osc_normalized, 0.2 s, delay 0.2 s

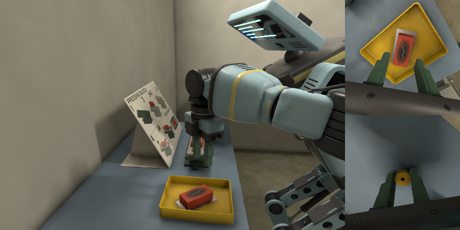R 443 -18 819, 0 0 -100, -76 65 0, 25. L 440 378 936, 1 0 -100, -67 75 0, 42. Base. Camera 387 916 1229, 23 -93 -30, -97 -23 -3

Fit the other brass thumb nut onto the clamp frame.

[0.002, 0.002, 0.137, 0.000, 0.000, 0.000, 0.67, 0.000, 0.000, 0.000, 0.000, 0.000, 0.000, 0.23, 0.000, 0.000, 0.000]
